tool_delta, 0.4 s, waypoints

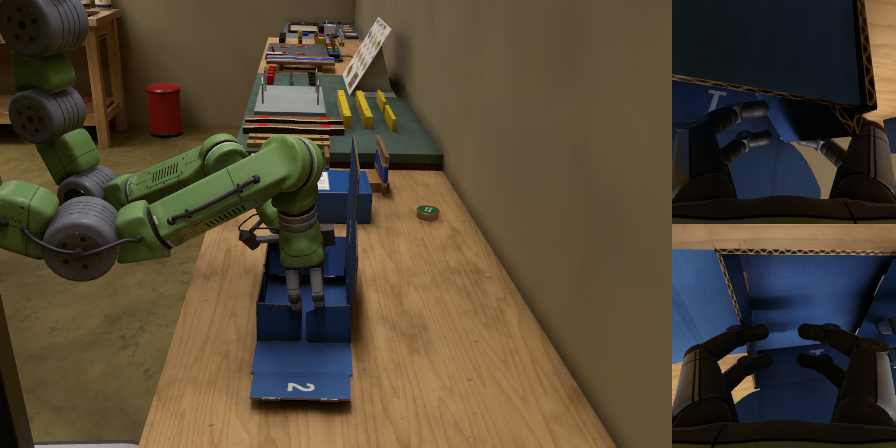R -24 535 871, 12 98 17, -5 -17 98, 28, tips 19 -22 131, 18 22 131, -18 22 131, -18 -21 131. L -11 541 1050, 70 71 1, -12 10 99, 31, tips 19 24 129, 18 -23 129, -18 -21 129, -18 21 129. Base. Camera 603, 2 42 91, 100 -4 0

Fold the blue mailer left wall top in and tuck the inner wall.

R505498511497502501502t500498502i500500500m500500500r500497502 L510504514499502512476t500493499i500509499m500507498r500492498 B500500500
